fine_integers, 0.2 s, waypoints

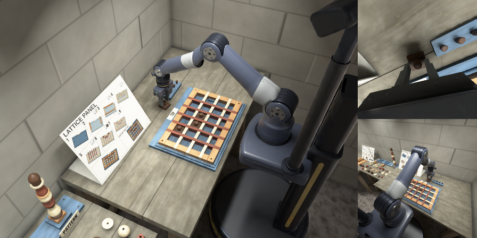R 645 -46 39, 0 -1 -100, -18 -98 1, 40. Base. Camera 36 1026 1227, 30 -61 -73, -90 -43 -1
64516,-4643,3888,31217,-2777,26,3955,0,0,0

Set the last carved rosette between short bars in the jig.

64509,-4651,3841,31216,-2777,29,0,0,-4,0
